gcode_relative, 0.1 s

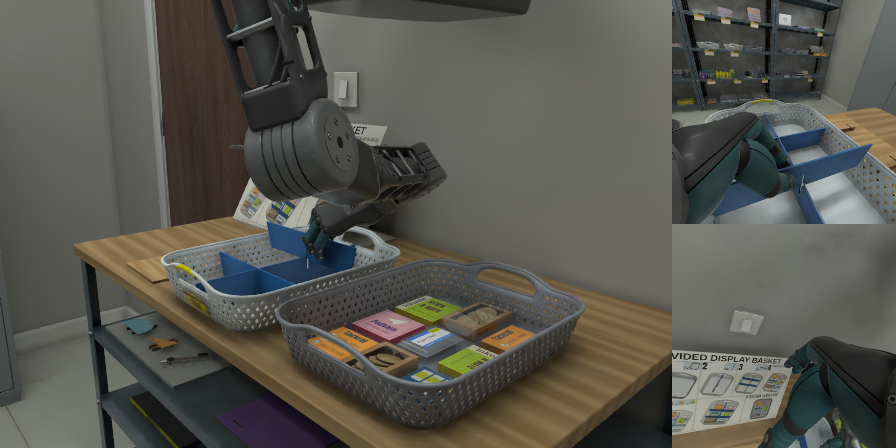R 543 -148 463, 9 2 -100, -54 -84 -7, 96, tips 15 -12 123, 21 106 124, 4 106 125, -13 107 122. L 219 -22 84, 62 -2 -78, -11 -99 -6, 0, tips 15 -37 125, 20 -51 126, 5 -50 124, -12 -48 121. Base. Camera -530 591 367, 73 -64 -25, -66 -75 0

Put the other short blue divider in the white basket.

T2 G91 G1 X-0.4 Y0.1 Z-5.0
